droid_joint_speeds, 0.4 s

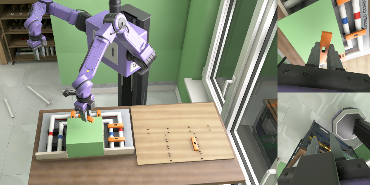R joints 116 78 81 127 61 124 -89, 385 -288 203, 0 -1 -100, -99 -11 0, 31. L joints 154 -16 -14 100 43 -69 106, 507 259 195, 0 0 -100, -96 -27 0, 21. Torso joints 700. Base. Camera 1131 1102 1349, -56 -46 -69, -67 74 4

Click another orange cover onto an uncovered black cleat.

[0.00, 0.00, 0.00, 0.00, 0.00, 0.00, 0.00, 0.67, -0.42, 0.08, 0.44, -0.78, -0.34, -0.20, 1.59, 1.00, 0.000, 0.000, 0.000, 0.000]
